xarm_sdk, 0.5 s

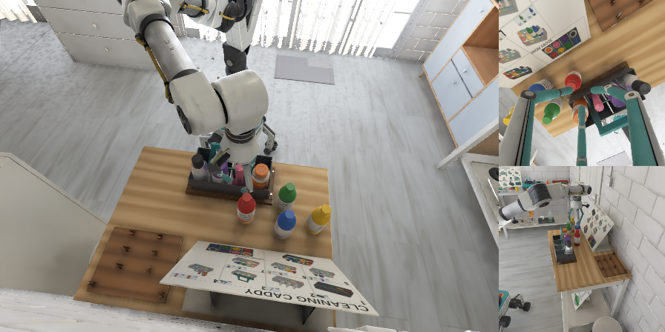R 417 -688 217, -1 1 -100, -78 63 2, 42, tips 0 -27 199, 24 14 199, -24 14 199. Base. Camera 575 -955 782, -24 48 -84, 87 48 3
arm.set_servo_cartesian([417.0, -687.6, 217.5, 179.0, -0.2, -128.8])
arm.set_gripper_position(204)
arm.move_thumb(0.0, -27.3, 199.4)
arm.move_index(23.7, 14.1, 199.4)
arm.move_middle(-23.6, 13.5, 199.1)
base.move(0.0, 0.0, 0.0)

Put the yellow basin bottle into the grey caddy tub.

arm.set_servo_cartesian([444.5, -692.1, 192.0, 179.7, 0.0, -128.7])
arm.set_gripper_position(202)
arm.move_thumb(0.0, -27.0, 199.4)
arm.move_index(23.6, 14.1, 199.4)
arm.move_middle(-23.4, 14.3, 199.1)
